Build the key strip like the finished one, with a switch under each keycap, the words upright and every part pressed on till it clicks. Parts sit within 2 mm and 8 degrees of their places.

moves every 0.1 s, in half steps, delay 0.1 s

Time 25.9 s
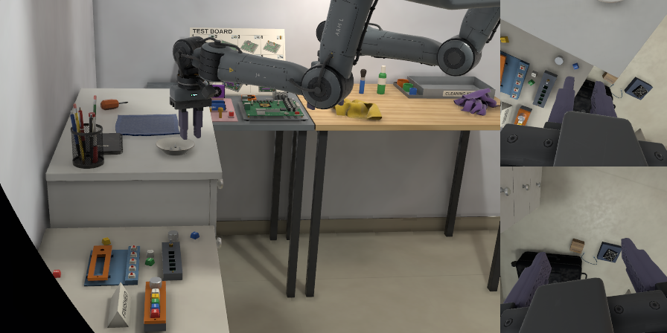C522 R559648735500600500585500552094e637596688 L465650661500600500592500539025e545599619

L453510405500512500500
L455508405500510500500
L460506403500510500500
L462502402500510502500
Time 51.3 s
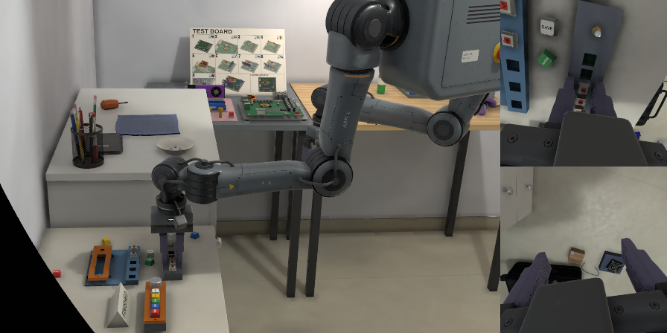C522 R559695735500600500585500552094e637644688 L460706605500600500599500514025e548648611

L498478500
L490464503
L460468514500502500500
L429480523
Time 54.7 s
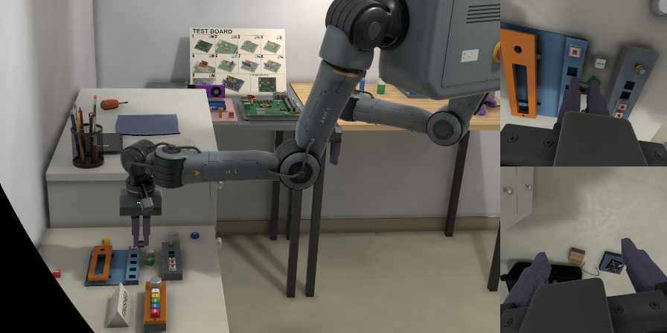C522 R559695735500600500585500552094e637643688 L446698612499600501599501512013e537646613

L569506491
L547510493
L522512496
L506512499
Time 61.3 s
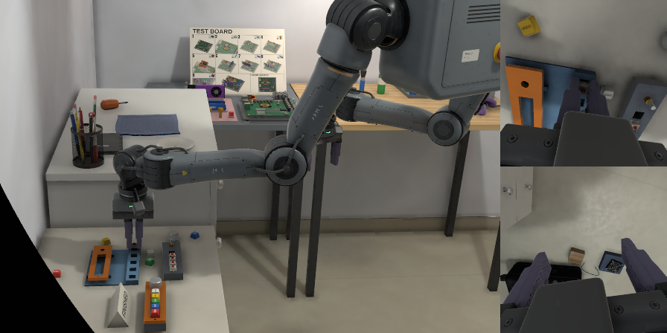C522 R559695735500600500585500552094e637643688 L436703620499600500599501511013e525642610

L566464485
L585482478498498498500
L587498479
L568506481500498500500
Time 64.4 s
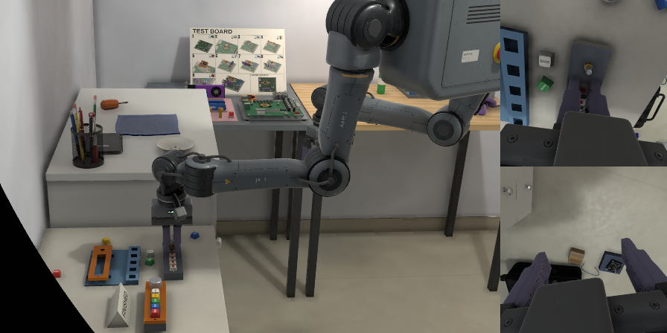C522 R559695735500600500585500552094e637644688 L459706615501600499599500514013e547648611

L500500498
L500500498500500502512
hold
hold
hold
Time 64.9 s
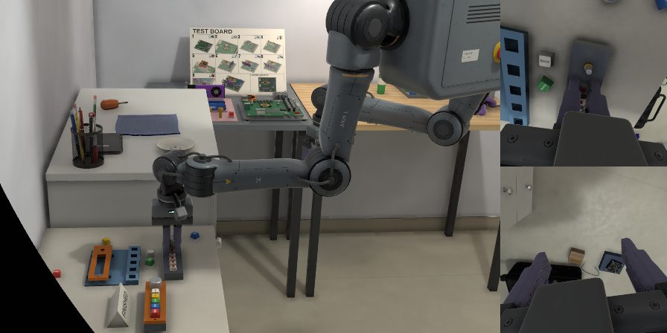C522 R559695735500600500585500552094e637643688 L459706615500600499599500514013e548648611

hold
hold
R500502500 L500496502
L498472502
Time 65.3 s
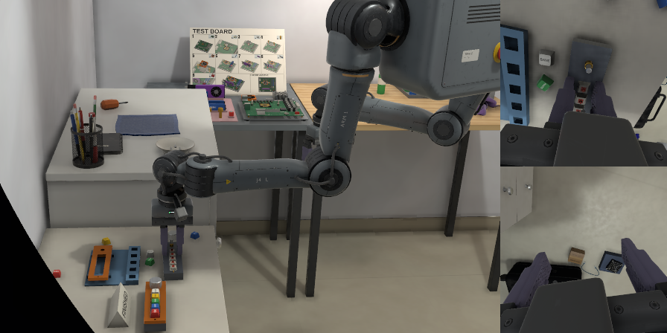C522 R559695735500600500585500552094e637643688 L459706615500600499599500514025e548648611

L492448497502494500500
L469436489500476500500
L447436483500464500500
L459458486500474500500
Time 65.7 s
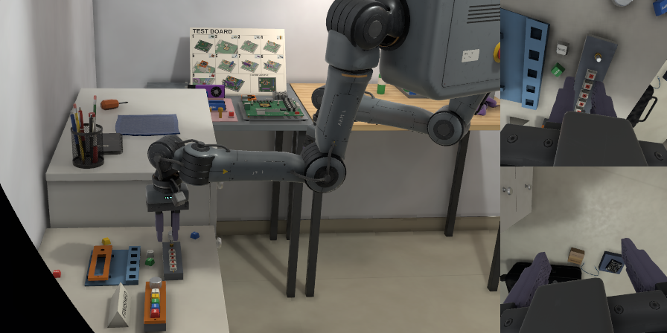C522 R560696735500600500585500552094e637643688 L453693613499600500596501529025e542647615

L486486495e491498489
Le506502481
hold
L481492492500488500505e485498484
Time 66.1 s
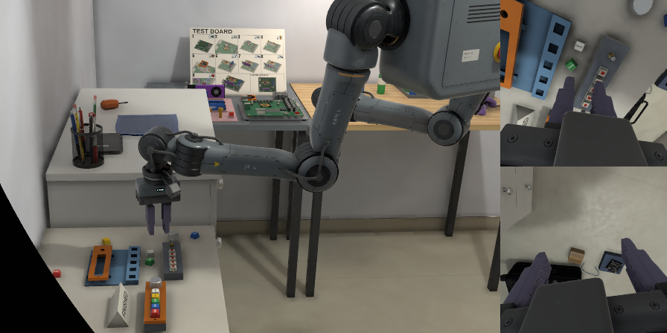C522 R560696735500600500585500552094e637643688 L452691612500600500594500533025e541647614

L444472480500462500500
L416458471500442500500
L407454468500434500500
L409456469500434500500
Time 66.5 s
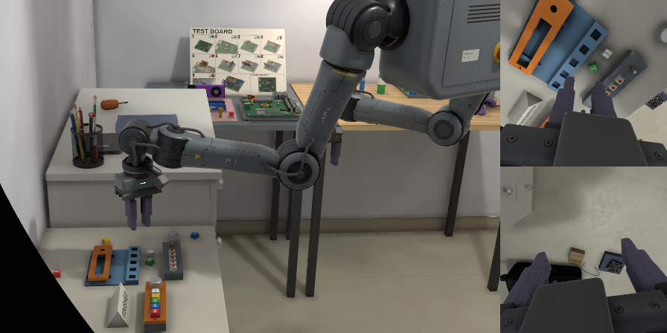C522 R559696735500600500585500552094e637643688 L436683606500600500575500566030e525642609

L411456469500436500500
L409454469500436500500
L407454468500436502500
L409454469500436502500
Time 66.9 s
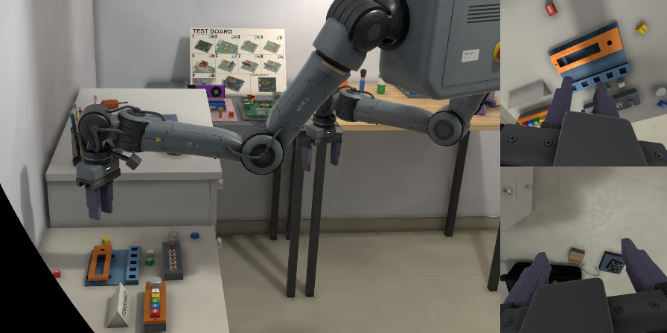C522 R559696735500600500585500552094e637643688 L415673599500600500534500594030e505630605

L411456469500436500500
L418462472500444500500
L434474477500454502500e432414501
L459492486500470502500
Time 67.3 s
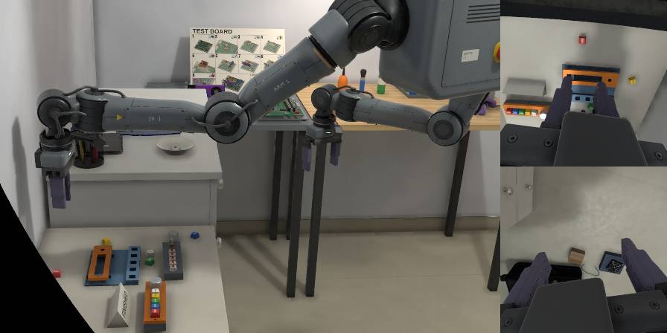C522 R559696735500600500585500552094e637643688 L399666594501600501495500600030e490616604

L484506494498488500500
L498510500498498500500
hold
L500502502
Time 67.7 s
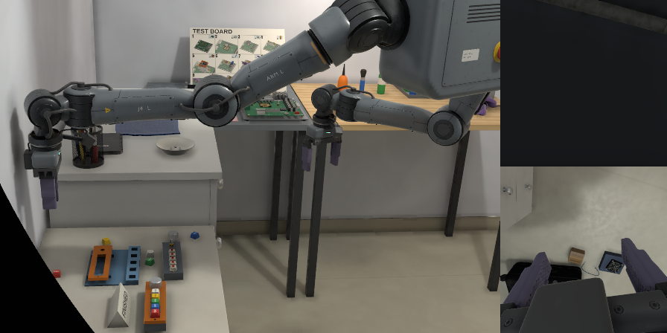C522 R559696735500600500585500552094e637643688 L396666592500600500485500599030e484607604

hold
hold
R500502500 L502504500
R500510500e500512500 L500512500e500512500
R500524500e500526500 L500524500e500526500
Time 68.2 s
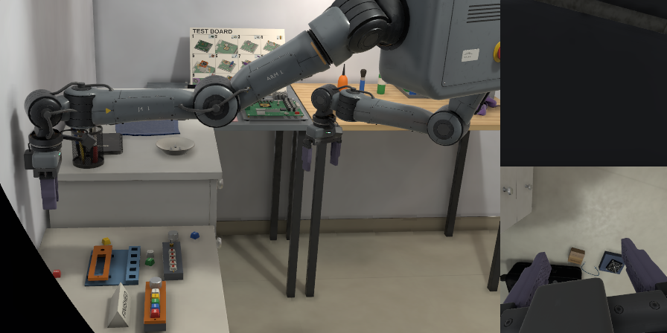C522 R559696735500600500585500552094e637643688 L396666592500600500485500599030e484607605

R502536500e500538500 L500534500e500538500
R502544500e500542500 L500544500e500542500
R500554500e500542500 L500554500e500542502
R500550500e500540500 L500548500e500540502
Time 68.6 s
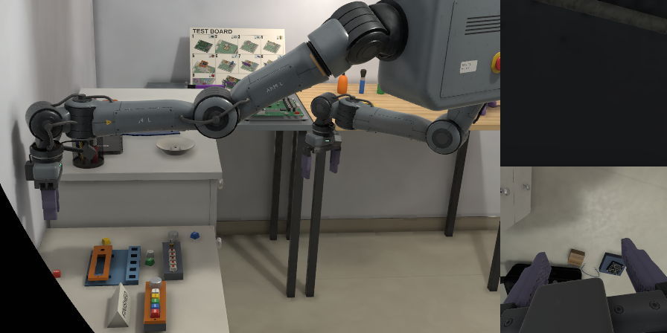C522 R559705735500600500585500552094e637653688 L396676592500600500485500599030e484617605

R500540500e500540500 L500540500e500540500
R498538500e500540500 L500538500e500540500
R500540500e500540500 L500540500e500540500
R500540500e500540500 L500540500e500540500
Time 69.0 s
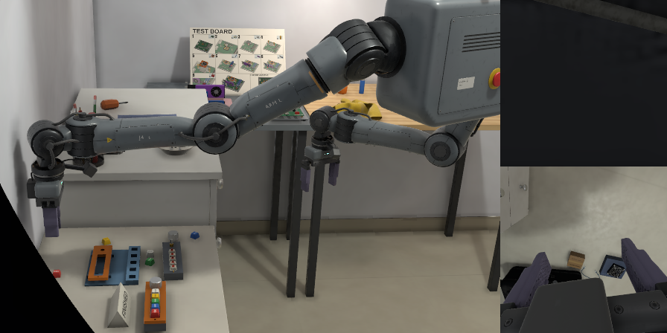C522 R559715735500600500585500552094e637662688 L396685592500600500485500599030e484626605

R500538500e500540500 L500540500e500540500
R500538500e500540500 L500538500e500540500
R500538500e500540500 L500540500e500540500
R500540500e500540500 L500540500e500540500
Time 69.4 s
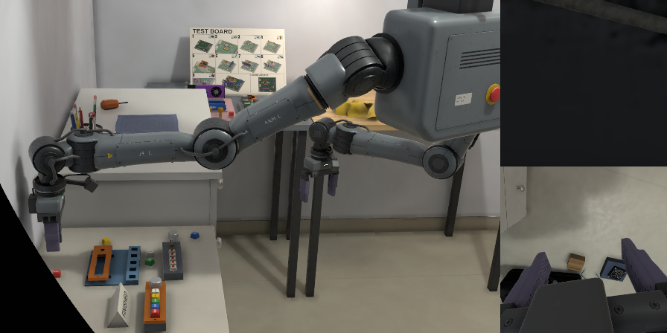C522 R559722735500600500585500552094e637668688 L396693592500600500485500599030e484633605

R500538500e500540500 L500538500e500540500
R500538500e500540500 L500536500e500540500
R500532500e500540500 L500532500e500540498
R500522500e500534500 L500522500e500534498
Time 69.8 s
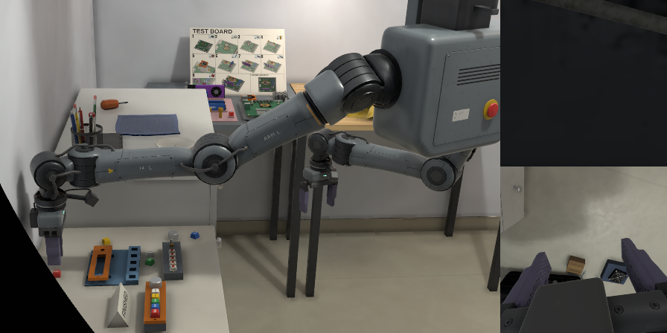C522 R559732735500600500585500552094e637680688 L396703592500600500485500599030e484644605

Le500518500
hold
hold
hold
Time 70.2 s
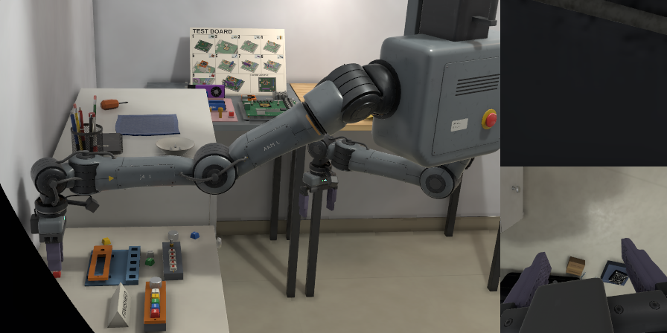C522 R559734735500600500585500552094e637682688 L396704592500600500485500599030e484646605

hold
L500516502
L500530502
L500532500
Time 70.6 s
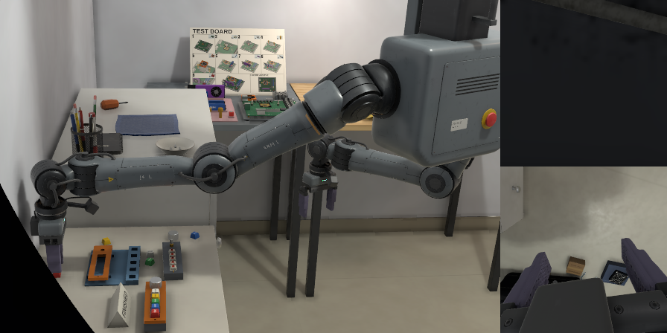C522 R559734735500600500585500552094e637682688 L396708593500600500485500599030e484646605

L500524500500502500500
L500512500
L500504500
hold
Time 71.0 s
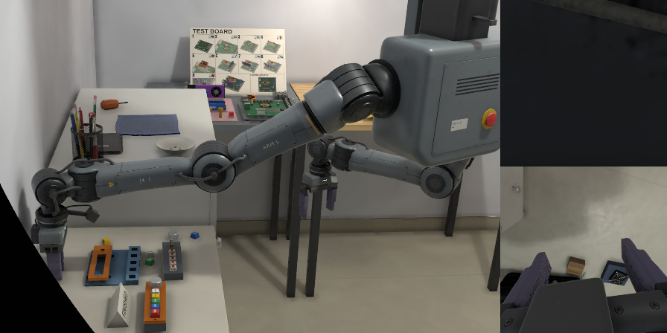C522 R559734735500600500585500552094e637682688 L396711593500600500486500599030e484645605

L500502500500500500470
hold
hold
hold
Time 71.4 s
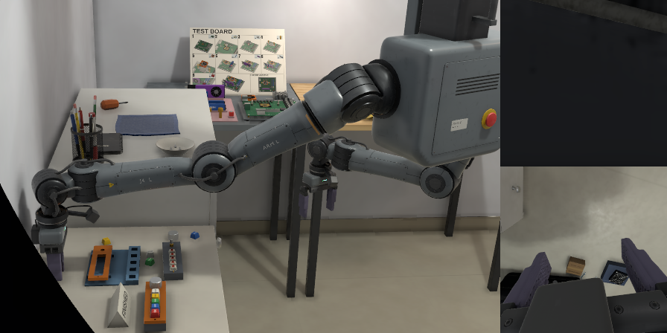C522 R559734735500600500585500552094e637682688 L396711593500600500486500599026e484645605

hold
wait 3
R500498500 L500496500
R500488500e500486500 L500488500e500488498
R500474500e500472500 L500476500e500474498
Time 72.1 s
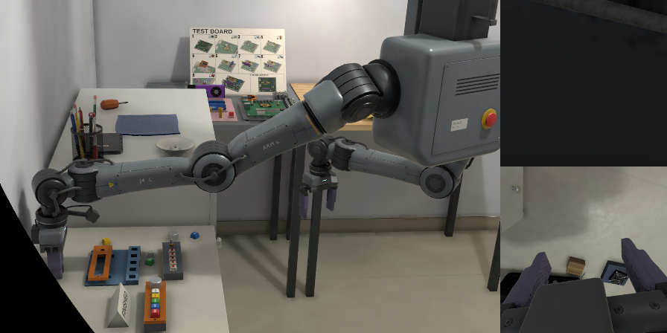C522 R560733735500600500585500552094e637681688 L396711593500600500486500599017e484644605

R498464500e500462500 L498464498e500462500
R500456500e500460500 L500454500e500462500
R500448500e500458500 L500448500e502462500
R500454500e500458500 L500454500e500460500
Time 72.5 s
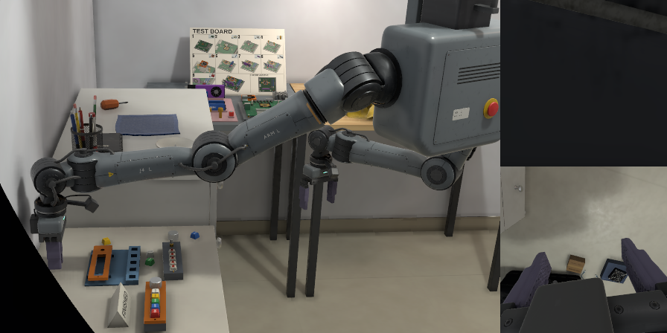C522 R559724735500600500585500552094e637672688 L396701592500600500486500599017e484636605

R500460500e500460500 L500460500e500458500
R500462500e500460500 L500462500e500460500
R500460500e500460500 L502460500e500460500
R500460500e500460500 L502460500e500460500
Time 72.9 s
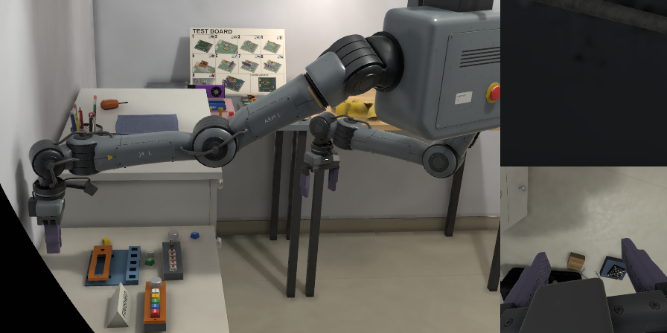C522 R559716735500600500585500552094e637665688 L396693592500600500486500599017e484629605

R500460500e500460500 L500462500e500460500
R500462500e500460500 L500462500e500460500
R500462500e500460500 L500460500e500458500
R500460500e500460500 L500460500e500458500
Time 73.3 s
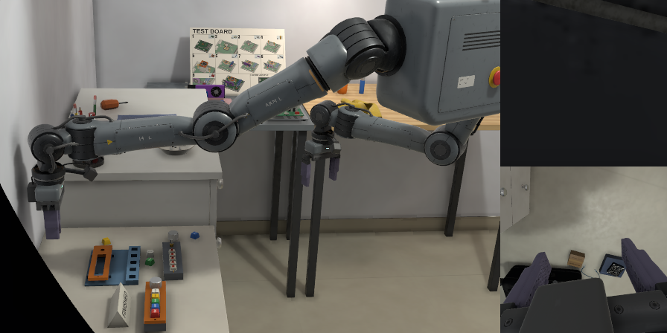C522 R559706735500600500585500552094e637654688 L396683592500600500486500599017e484618605

R500458500e500460500 L500460500e500460500
R500462500e500460500 L500462500e500460500
R500470500e500460500 L500470500e498458500
R500482500e500470500 L500482500e498468500
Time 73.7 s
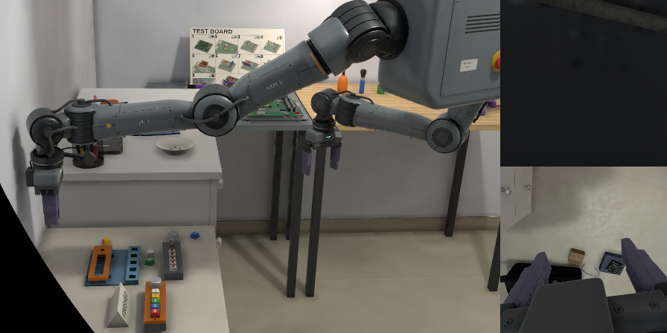C522 R559698735500600500585500552094e637647688 L396675592500600500486500599017e484611605

hold
hold
hold
hold
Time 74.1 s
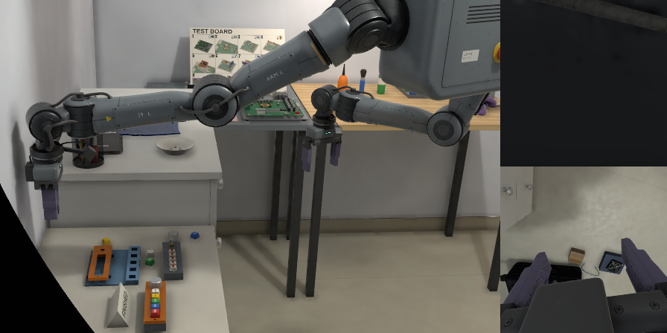C522 R559696735500600500585500552094e637644688 L396673592500600500486500599017e484607605

hold
L524508502500482500500
L552520503500464500500
L582532504500448500500
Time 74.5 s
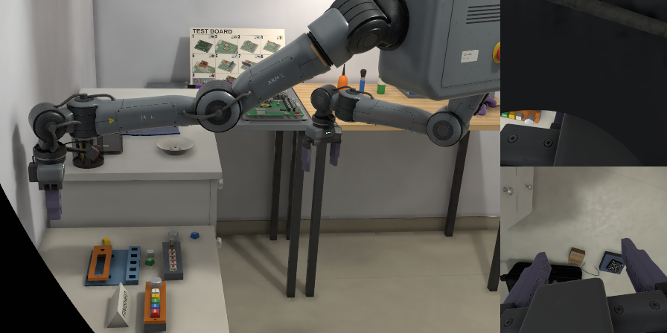C522 R559696735500600500585500552094e637644688 L399674593500600500477500597017e486610605

L596536506500438500500
R500500500 L600538506500432498500
L598538506500432498500
L598538504500432498500
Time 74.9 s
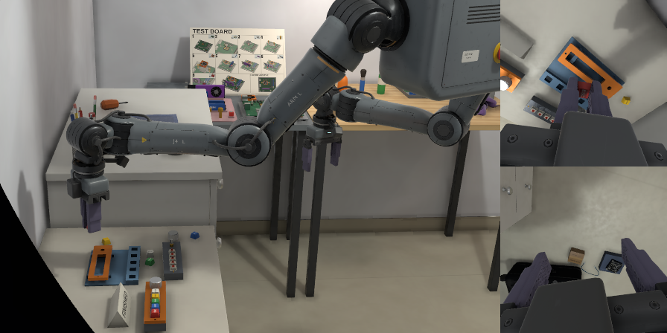C522 R559696735500600500585500552094e637644688 L420682594500600500435500576017e503629604

L600538504500432498500
L600538506500432498500
L600538506500432500500
L600538506500432500500e589530477
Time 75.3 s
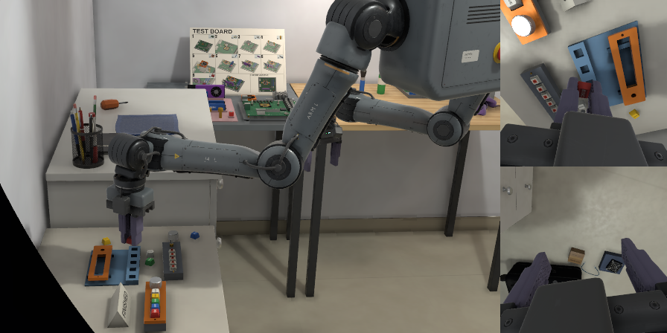C522 R559696735500600500585500552094e637644688 L444691595499600500404499528017e525641596

L596538506502434498500e593528491
L576534504502448498500e576522504
L552528503500464500500e555514512
L524520502498480500500e531508515
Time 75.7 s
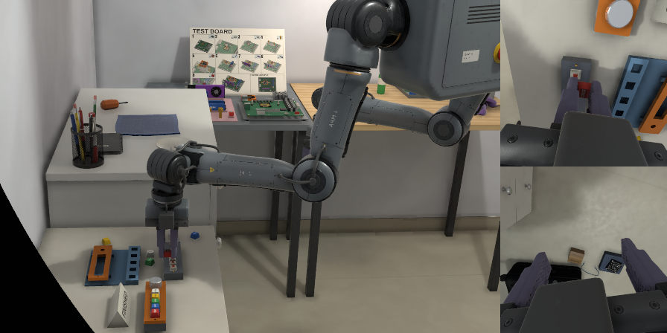C522 R560696735500600500585500552094e637644688 L461699596500600501401500488017e542646596

L506514501
L500508500
hold
hold
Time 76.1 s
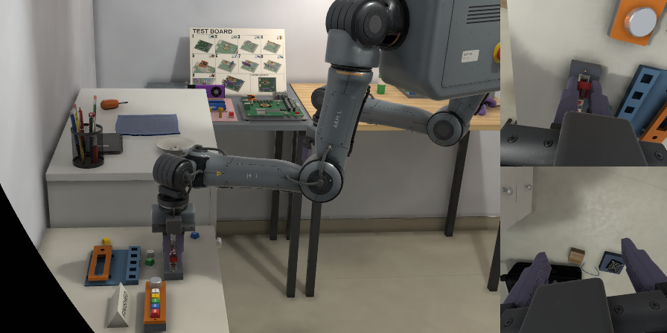C522 R559696735500600500585500552094e637644688 L462701596500600500401500485017e544647598

hold
L498508500
L498518500502502500500
L500522500
L500520500500500500500
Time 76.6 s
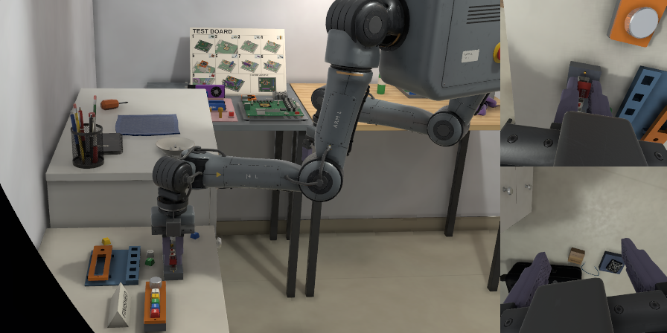C522 R559696735500600500585500552094e637644688 L462703596500600501401500486017e543647603

L498516500
L500518500
L500520500
hold
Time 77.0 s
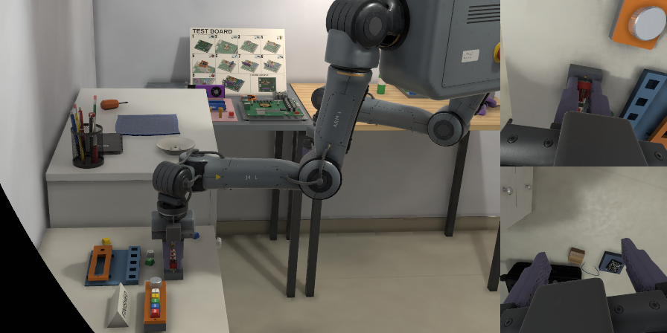C522 R559696735500600500585500552094e637643688 L462705596500600501401501486017e543647604

hold
L500508500
L500500500500500502513
hold
